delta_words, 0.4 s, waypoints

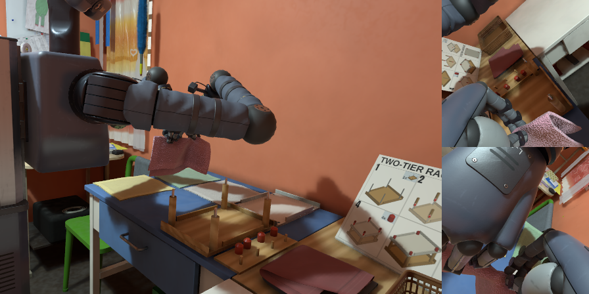R -85 168 1104, 0 100 1, -69 -1 72, 0, tips 16 45 123, 22 57 127, 4 57 124, -12 50 122, -28 52 109. L -157 170 1025, 0 100 0, -69 0 72, 0, tips 18 -40 123, 21 -55 126, 8 -53 127, -13 -49 122, -28 -49 109. Base. Camera 432, 1 18 98, 100 -7 0

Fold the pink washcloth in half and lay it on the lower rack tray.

R right 38 up 1 near 35 ccw 1 open 1t505534480i497474488m501491496r500500500l500500500 L right 37 up 1 near 34 tipaway 0t503465480i498524488m496515492r500501499l500500500
